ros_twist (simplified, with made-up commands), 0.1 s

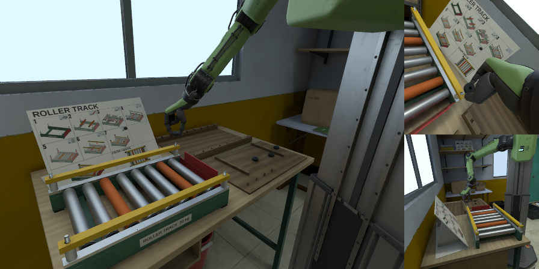R 281 -482 170, -3 1 -100, 86 -50 -3, 13, tips 15 27 124, 15 64 125, 7 45 62, -10 43 56. Base. Camera 336 304 445, -19 -92 -34, -98 19 4

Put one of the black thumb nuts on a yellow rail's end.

twist: {linear: {x: -0.005, y: -0.011, z: -0.022}, angular: {x: 0.00, y: 0.00, z: 0.00}}
gripper: {position: 0.000}
thumb: {thumb_x: 0.000, thumb_y: 0.000, thumb_z: 0.000}
index: {index_x: 0.000, index_y: 0.000, index_z: 0.000}
middle: {middle_x: 0.000, middle_y: 0.000, middle_z: 0.000}
ring: {ring_x: 0.000, ring_y: 0.000, ring_z: 0.000}
cmd_vel: {linear: {x: 0.000, y: 0.000}, angular: {z: 0.00}}
